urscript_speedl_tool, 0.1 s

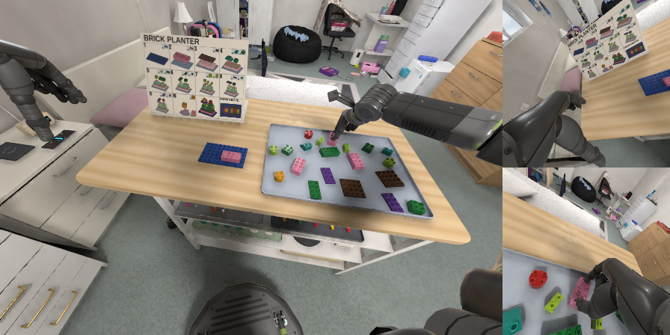R 339 408 513, -10 99 4, 43 0 90, 19, tips 15 26 124, 15 76 126, 6 43 66, -10 40 59, -21 40 53. L -336 185 271, 0 100 0, 20 0 -98, 96, tips 15 12 123, 21 -106 124, 4 -106 125, -13 -107 122, -28 -104 102. Base. Head -11 40. Camera 447, 3 77 64, 100 -4 0

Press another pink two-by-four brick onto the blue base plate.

speedl(in_tool([0.012, -0.004, -0.054, -0.02, 0.01, -0.13]), a=5) # right
rq_move(245) # right
set_thumb([0.000, 0.000, 0.000]) # right
set_index([0.000, 0.000, 0.000]) # right
set_middle([0.000, 0.000, 0.000]) # right
set_ring([0.000, 0.000, 0.000]) # right
set_little([-0.003, 0.009, -0.015]) # right
speedl(in_tool([0.000, 0.000, 0.000, 0.00, 0.00, 0.00]), a=5) # left
rq_move(0) # left
set_thumb([0.000, 0.000, 0.000]) # left
set_index([0.000, 0.000, 0.000]) # left
set_middle([0.000, 0.000, 0.000]) # left
set_ring([0.000, 0.000, 0.000]) # left
set_little([0.000, 0.000, 0.000]) # left
set_base([0.000, 0.000, 0.00])
set_head([0.00, 0.00])
